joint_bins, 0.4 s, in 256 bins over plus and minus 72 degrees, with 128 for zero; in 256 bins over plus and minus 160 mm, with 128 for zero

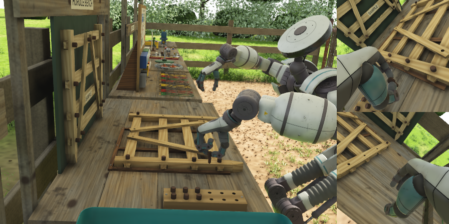R joints 144 100 -90 135 84 -72 27, 528 -424 159, -1 -1 -100, 98 17 -1, 52, tips 21 22 153, 30 94 155, 5 94 155. L joints 103 90 -60 113 99 -58 -12, 644 469 106, 2 0 -100, -84 55 -2, 3, tips 24 -41 133, 27 -73 135, 9 -55 81. Torso joints 272. Base. Camera 834 1540 588, -3 -96 -29, -100 2 5

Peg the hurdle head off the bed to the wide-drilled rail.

128 128 127 128 127 129 128 111 128 128 128 128 128 128 128 128 128 140 119 117 144 111 127 156 0 128 128 128 128 128 128 128 128 128 130 128 128 128
